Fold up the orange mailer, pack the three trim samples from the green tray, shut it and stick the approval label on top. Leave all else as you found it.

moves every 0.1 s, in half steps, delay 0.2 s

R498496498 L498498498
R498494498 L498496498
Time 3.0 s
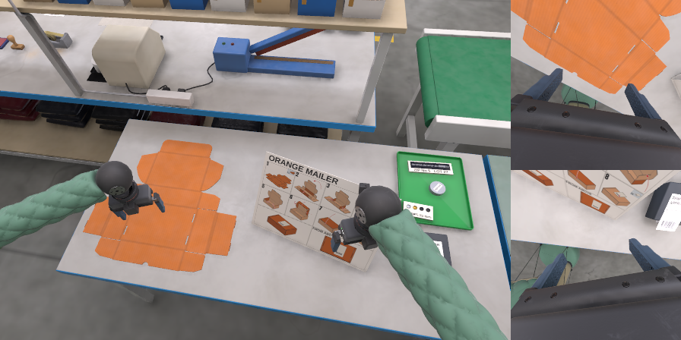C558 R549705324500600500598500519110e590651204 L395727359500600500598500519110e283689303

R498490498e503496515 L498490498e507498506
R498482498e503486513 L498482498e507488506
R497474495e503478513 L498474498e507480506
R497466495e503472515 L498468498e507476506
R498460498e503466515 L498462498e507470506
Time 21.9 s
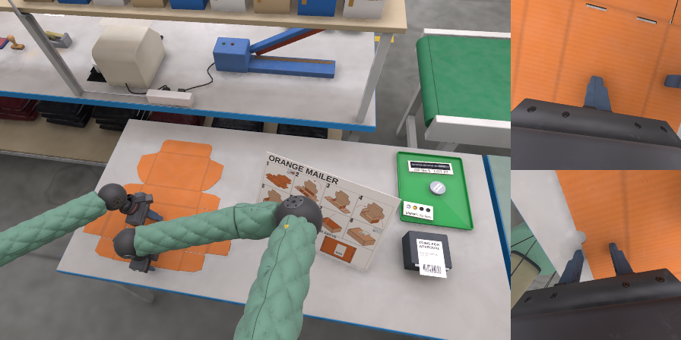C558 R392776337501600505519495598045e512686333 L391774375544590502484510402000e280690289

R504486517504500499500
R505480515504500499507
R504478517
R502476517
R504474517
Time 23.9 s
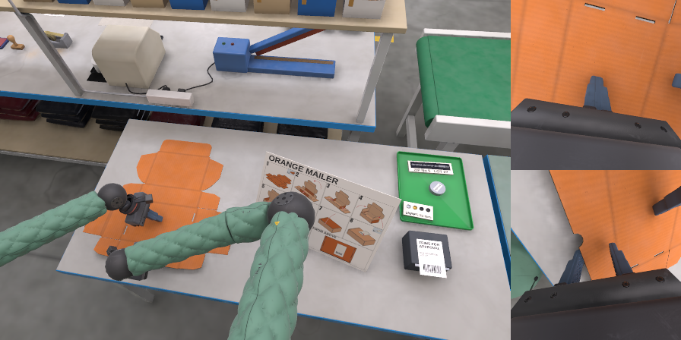C558 R392772339507593536517463591046e507683335 L391774375544590501485509402000e280690289

R507460524
R507460532
R510464537
R510470547500500500500
R513478552498500500500
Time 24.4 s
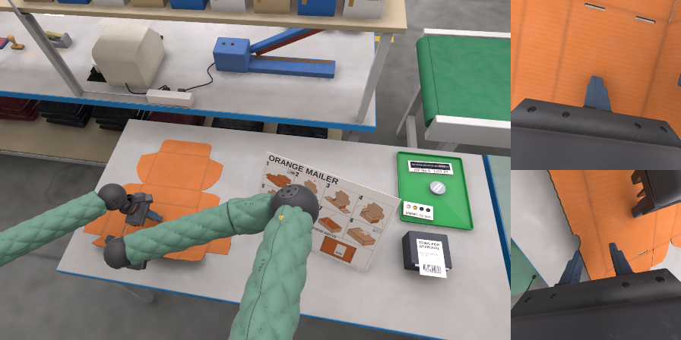C558 R393764345507593536517463591046e510678336 L391774375544590502485509402000e280690289

R514488556498500500500
R514500556498500502500e503486503
R512510554
R512516548500502500500
R508520535
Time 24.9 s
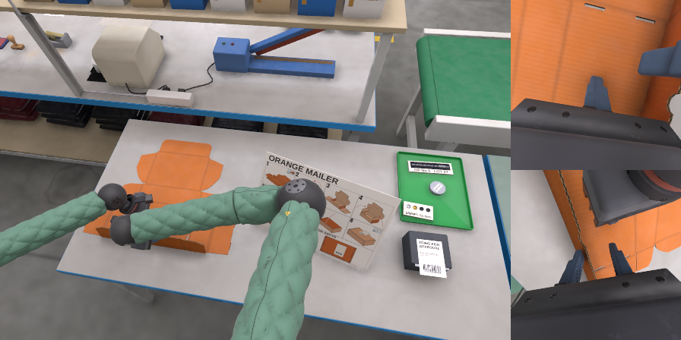C558 R396761359506594534517466592045e513673337 L391774375544590501485509402000e280690289

R509516523
R514480493
R523446470500502500500
R528440467500508502500
R532456479499516506500
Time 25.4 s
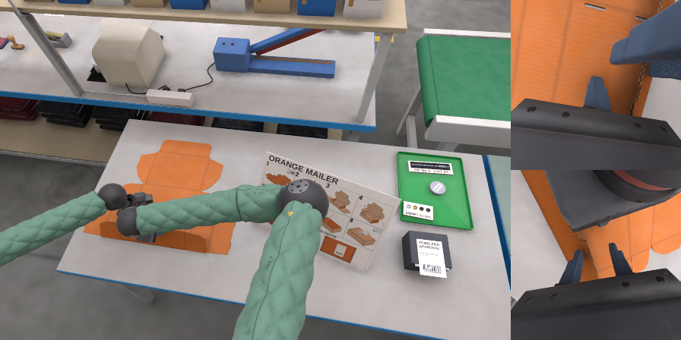C558 R399761363506594533518466592045e515673337 L391774375544590501485509402000e280690289

R535476492496524509500e531494489
R535486500493530511500e532500487
R536490504491532510500
R538492505491532510500
R536488506494532509500
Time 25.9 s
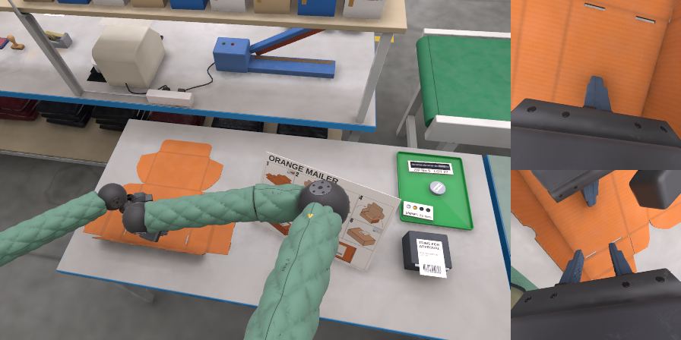C558 R408753360505596528539472588045e525670334 L391774375544590501485509402000e279690289

R536490504494530509500
R536492504494532509500
R536492506494532509500
R528492504494526507500
R522492503495520505500
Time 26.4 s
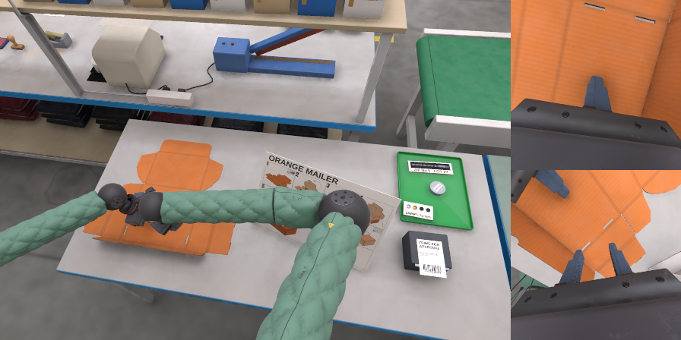C558 R418751362504598521566482573045e536671328 L391774375544590501485509402000e279690289

R510496500498510502500
hold
hold
R498496498500500500500
R500498500500502500500
R506502508500508502500
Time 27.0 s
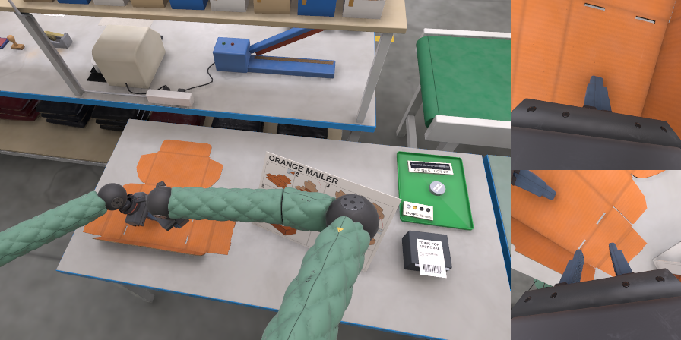C558 R422750363503598517575486565045e541672325 L391774375544590501485509402000e279690289

R514508520497518505500e503504497
R522514530494526509500e506506493
R525516534494532509500
R528518537496534509500
R528518539494536509500
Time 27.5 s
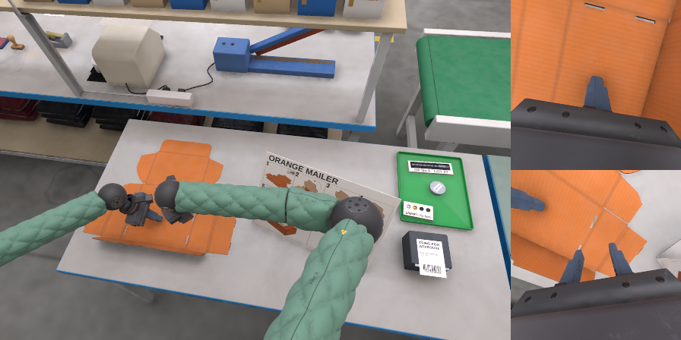C558 R426752368501599514585492553045e543672323 L391774375544590501485509402000e280689289

R528518537494536509500
R528516539494534509500
R528518537492534506500
R528518539492536506500
R524526536492534506500e489514502
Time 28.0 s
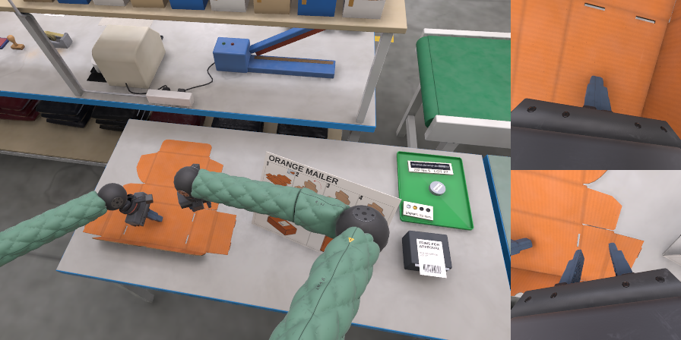C558 R434758379497600508598502522045e546676320 L391774375544590501485509402000e279689289

R521534536493534505500
R517542535493534503500
R514550530493534503500
R508546518498520502500
R501536504500506500500
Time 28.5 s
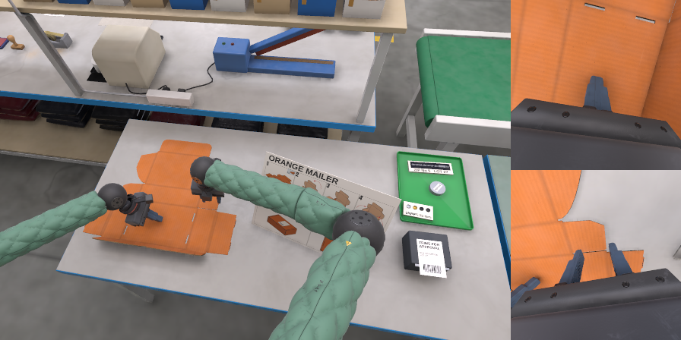C558 R440768390494600501599507488045e545680319 L391774375544590501485509402000e279689289

R496524499
R494516499
R490506500
R485504501
R477502501 L502522490498500502500
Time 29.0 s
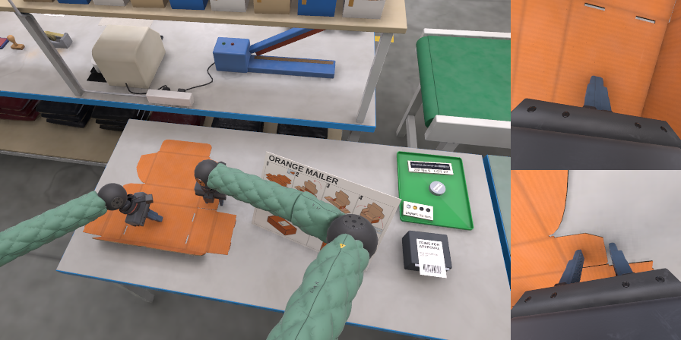C558 R441776391494600501598506482046e542685318 L391774375544590501485509402000e279689289

R473500502e474506515
R479494501e481500512
R484486500
R486480499
R486476499
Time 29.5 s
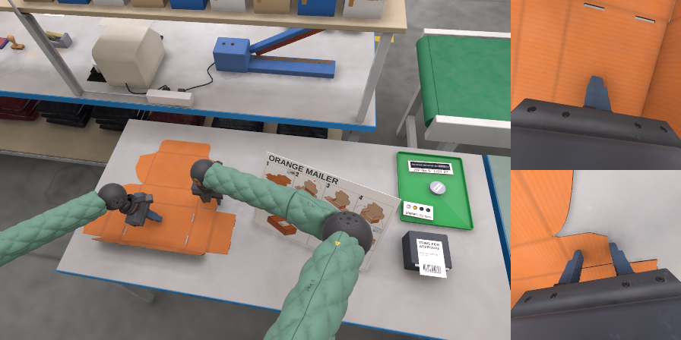C558 R438776392495600501598505482047e539685320 L391774375543590501485509402000e279689289

R484474498 L504522493
R482472498
R478470499
R475470500
R473472500
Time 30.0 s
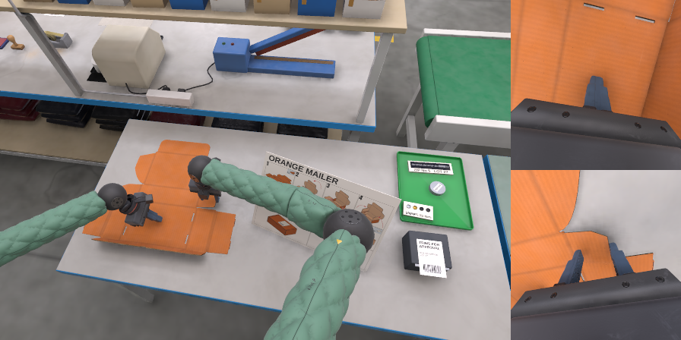C558 R437770392495600501598505482047e539683321 L391774375543590501485508402000e279689289

R469474501
R463476502
R465478502499500506500
R490482498494500515500
R523492491490498524500
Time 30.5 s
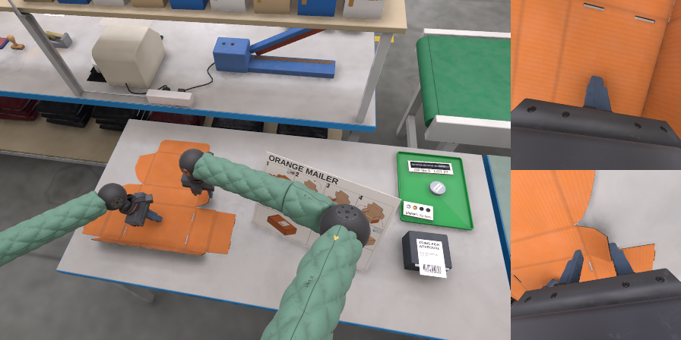C558 R432762393495600501598505482047e537681323 L391774375543590501485508402000e279689289

R548514488490498526500e547512466
R550532489490498524500e536518467
R533548491493498523500e516530473
R511550496493498521500
R485530501491498512500
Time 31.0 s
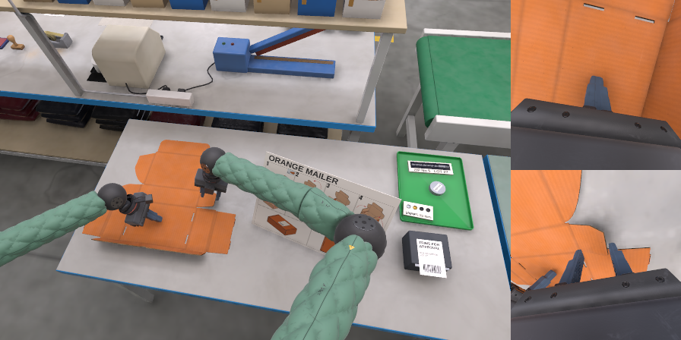C558 R440766391476597491596522483045e546682317 L391774375543590501485508402000e279689289

R469506503489496504500
R466480506483496494500
R468468505479496485500
R468464505478496479500
R464470504479496477500
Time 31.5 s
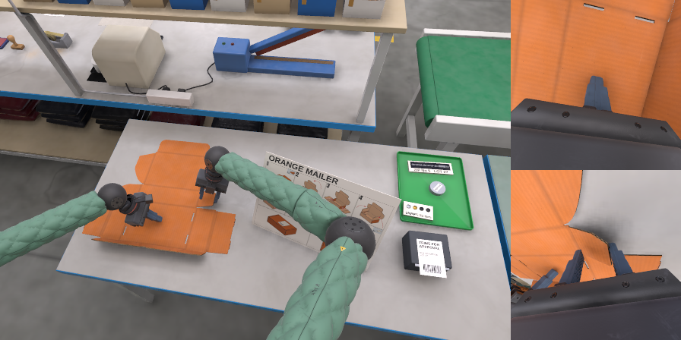C558 R435769392472594479595525482045e541687318 L391774375543590501485508402000e279689289

R464478504483498476500
R466484505487500476470
R477494501493500484500
R488500499
hold
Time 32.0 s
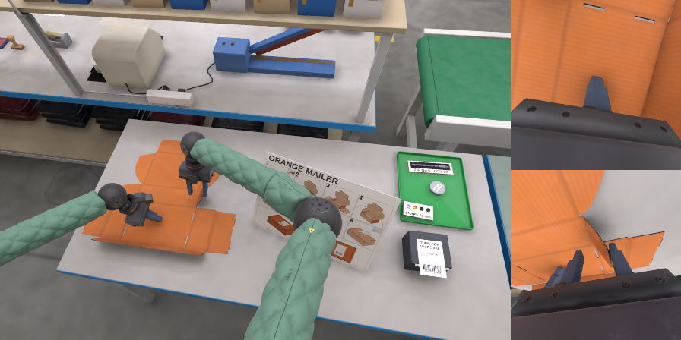C558 R426763394492593463598502482045e523683329 L391774375543590501485508402000e279689289

R500500498500500500500
R500500498500500500485
hold
R502498500
hold
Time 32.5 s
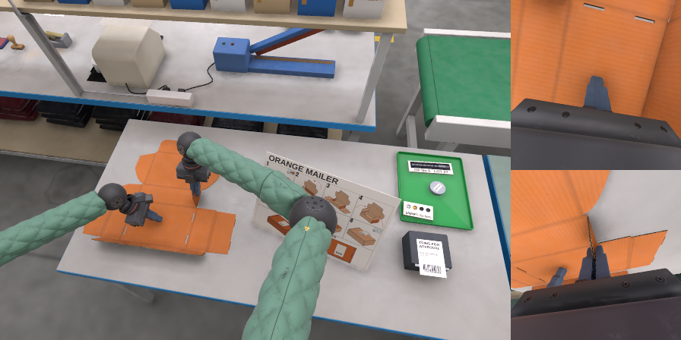C558 R425764394493593463598501482003e520683331 L391774375543590501485508402000e279689289

hold
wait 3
R503494495511502496500
R503490488524502493500e518486500
R504490484531502491500e525482498
R504490484531502491500e522486495
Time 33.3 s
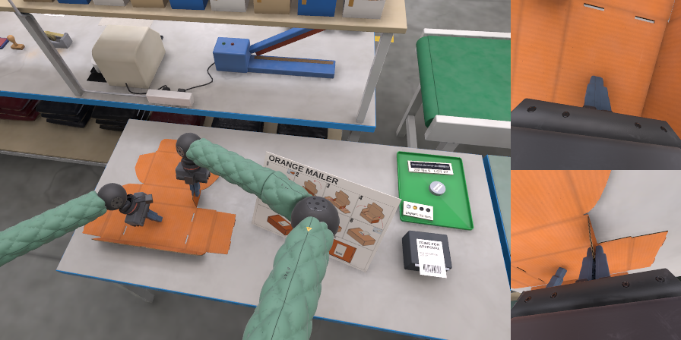C558 R425764393493595469598501482002e521683330 L391774375543590501485508402000e279689289

R502490482535500492500
R501490480535500492500
R500492475535502492500
R498492475535502492500
R498494475535500492500
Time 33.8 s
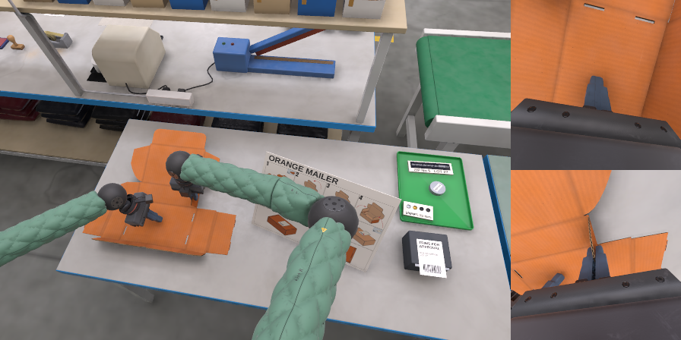C558 R425762389500600501598500482002e531679327 L391774374544590501484508402000e279689289

R496496472534500494500
R497500470532500493500e503506497
R495504466530500493500
R492510463526500494500
R491516461522500495500
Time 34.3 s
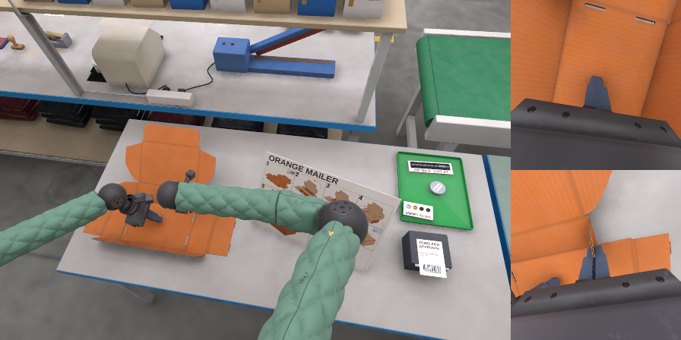C558 R424762383506593537598500482002e536679325 L391774374543590500484508402000e279689289

R491524459511498496500
R491532459
R492536463
R494538472e488516499
R496540483e487514501
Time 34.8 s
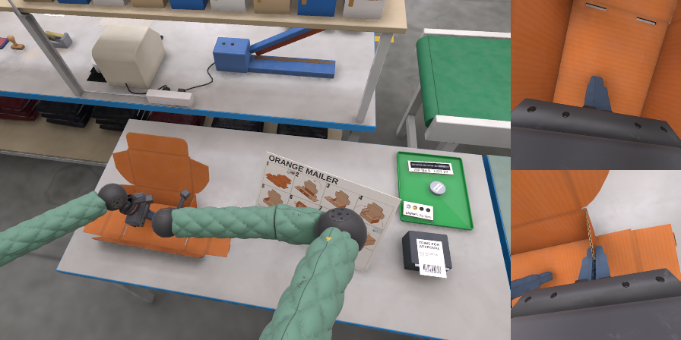C558 R423765375510585552598500482003e536684323 L391774374543590500484508402000e280690289

R497540493e488516499
R500542502e490516498
R503540507
R504530509
R504520509496500501500
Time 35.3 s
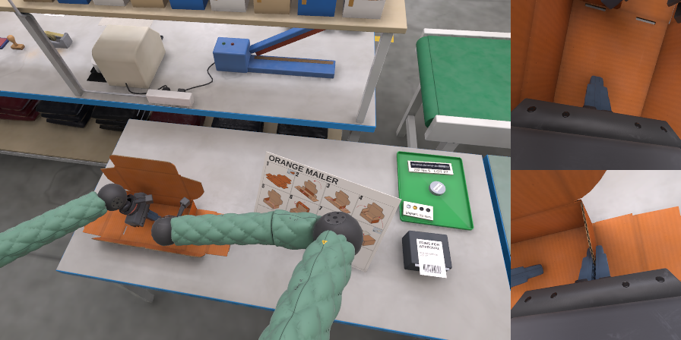C558 R421772371510586551598500482003e534687322 L391774374544590501485508402000e280690290

hold
hold
L501504494
L493484494500500502516
R505518507 L458468495
L418456498500500500533e448470476
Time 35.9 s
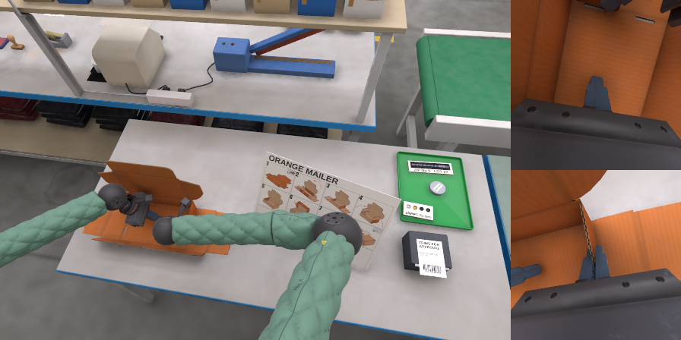C558 R421772372509586550598500482003e534687322 L391774374543590501485508402000e280690290

L400460500e444472469
L398470505502498498524e452480468
L398484514504498499500e458486468
L397494521506496499516
L400504524506496499500
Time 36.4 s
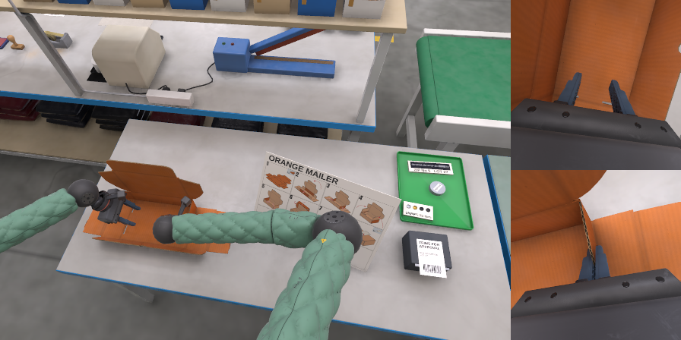C558 R421772373509586550598500482002e534687322 L365766376544590503486510402049e264682280

L397506528506496499513
L406506534509494498500e486502482
L423506540
L465502556504498501500
L510500564
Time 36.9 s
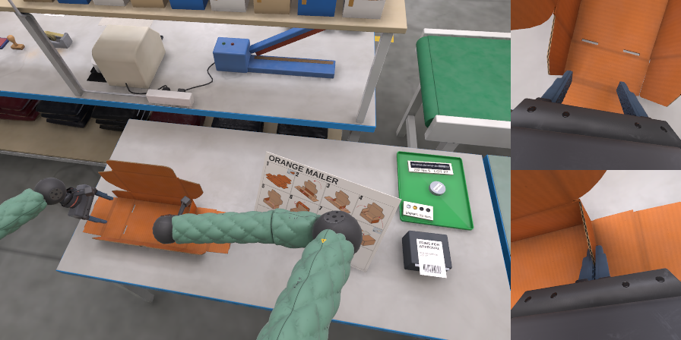C558 R421772373509586550598500482002e534687322 L341767383544589510490516402079e257681272

L555500539
L574498499e534508530
L546498459502498502500e502502502
L508496438503500505500e475496476
L497498432503500513500e472488477
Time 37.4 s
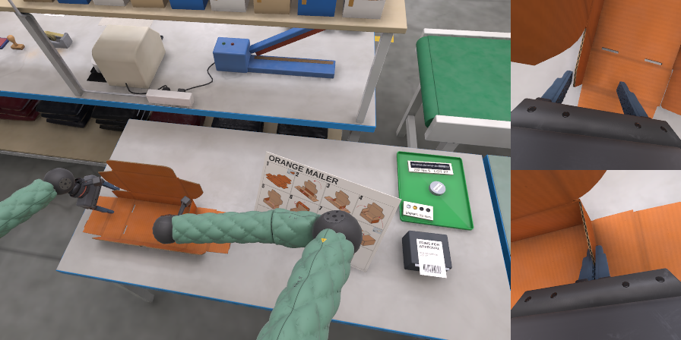C558 R421772373509586550598500482002e534687322 L348768391544589511490517402079e264683279

L509500432503500521491e485482494
L529498443502500527500
L548496453502502529500
L561496469500502527500
L565496476500502527505
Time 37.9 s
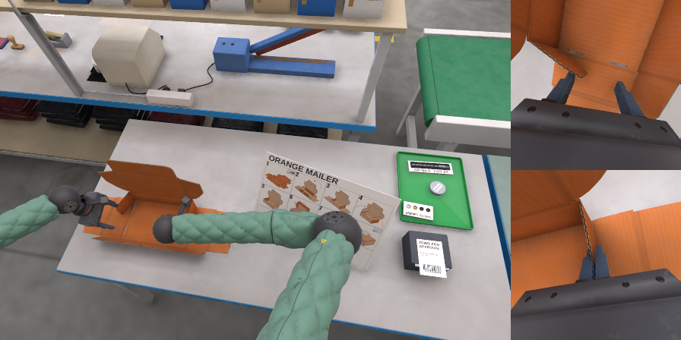C558 R421772373509586550598500482002e535687322 L352768374527595514488518402070e257678275

L566496489499502524500
L564496500499500520510
L555498513499500514500e564498554
L546498521500502510500
L533496526
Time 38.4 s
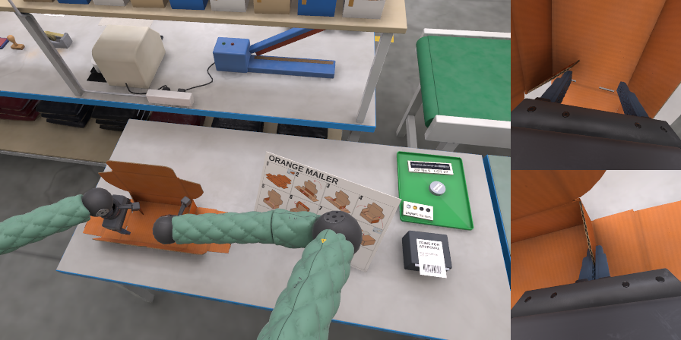C558 R421773373509586550598500482002e534687322 L368768371506599514484514402080e269676288

L522492521
L504456499
L486426470
L465432447
L450462431
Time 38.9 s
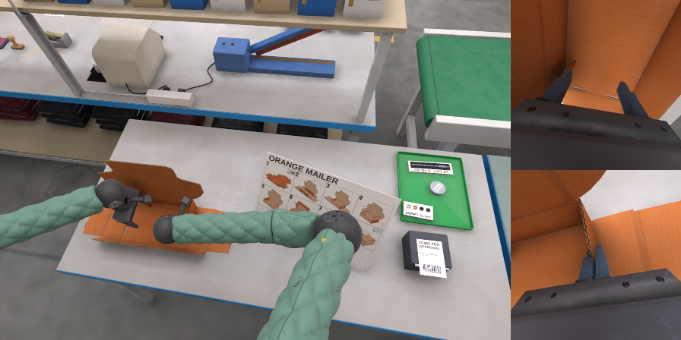C558 R421773373509586550598500482002e534687322 L374761375503599513482514403080e277674295

L442488421498500502500e437486451
L437500416e437490444
L434504413e437496436
L434506413496500499500e440496433
L436506413e442494431
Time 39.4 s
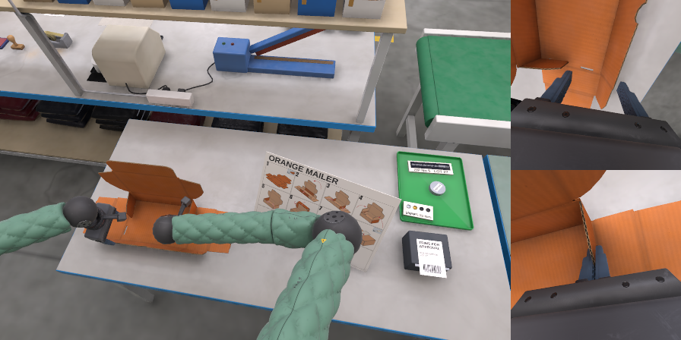C558 R421773373509586550598500482002e534687322 L360755355502599513482513402080e259668282

L435508415496500501500e446492432
L448522433
L464540459
L483568492
L497580522
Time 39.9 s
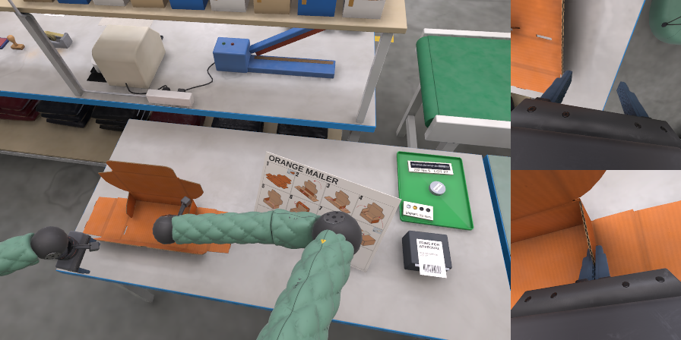C558 R421773373509586550598500482002e534687322 L343761333502599511482511402080e242667260

L498544543504500499500
L496498554513500499500
L507476557517500498500e512494521
L526474555517500496500
L548476550519500496500
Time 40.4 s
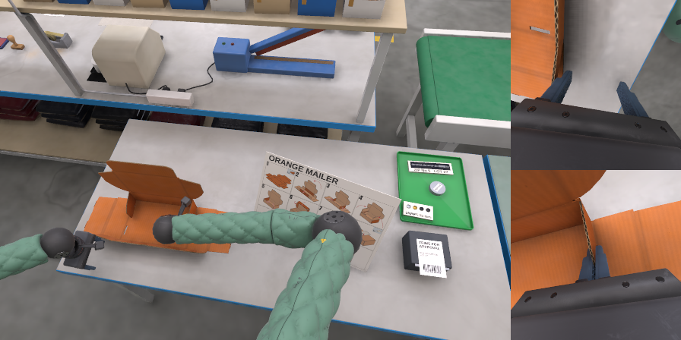C558 R421773373509586550598500482002e534687322 L341770343503599516482516403080e245672262

L564482535519500498496
L568490518517500498500
L565494505515500497476
L556498496511500498500
L548500495507500497475
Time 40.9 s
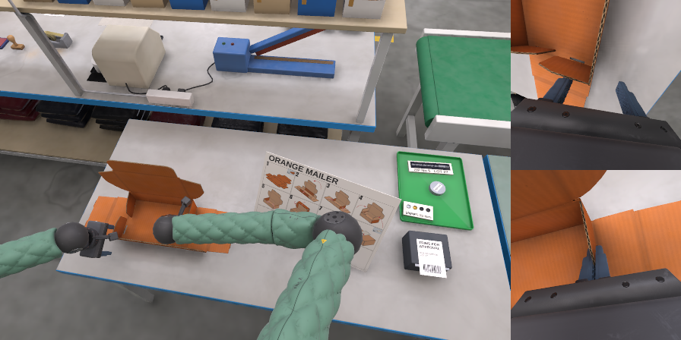C558 R421773373509586550598500482002e534687322 L357766353506594533484533407056e252676270

L540498495
L530500495500500500478e520504521
L520502492
L515502489
L510502490
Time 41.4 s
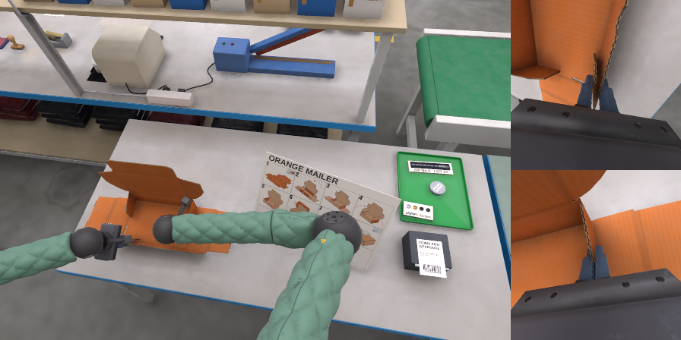C558 R421773373509586550598500482002e534687322 L366766352506593535484536408013e257679274

L505500495500502500500
hold
L502498498500500500522
L503492505
L504480509500502500524
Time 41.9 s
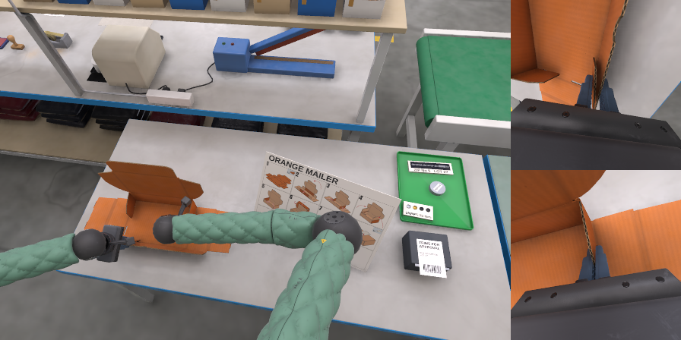C558 R421773373509586550598500482002e534687322 L367767351506593536484536408014e258679274

L501460504
L499444494498500500503
L498434489
L500438490500500500500
L499462496
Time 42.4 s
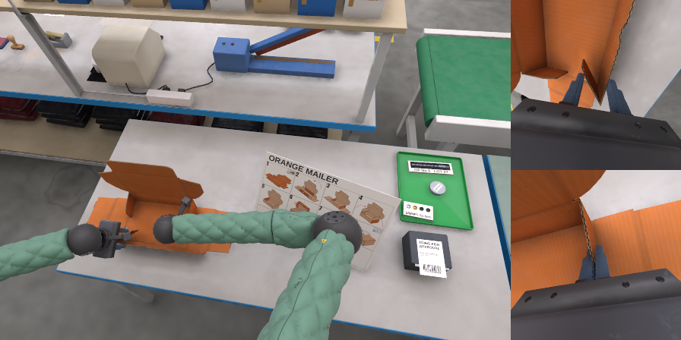C558 R421773373509586550598500482002e534687322 L368758351507593535484536408041e256676275

hold
L500498500
L500498498
hold
hold
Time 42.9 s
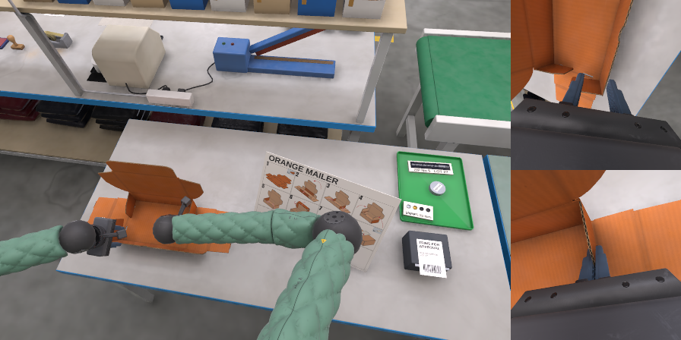C558 R421773373509586550598500482002e534687322 L368751350507593535484536408041e255672275

L499498504501492496500
L496498507502482492500
L496500509502474490500
L495500511503468488500e505516497
L494498515503466486500
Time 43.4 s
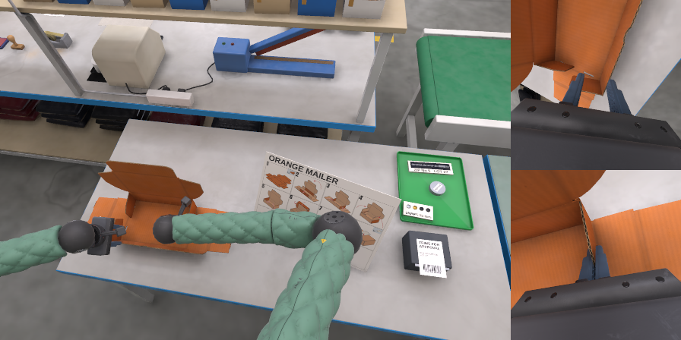C558 R421773373509586550598500482002e534687322 L367751352507593537493537407041e254674274

L493498513504468484500
L493498511504468484500
L495498513504466484500
L495500513504466484500
L494498515504468484500
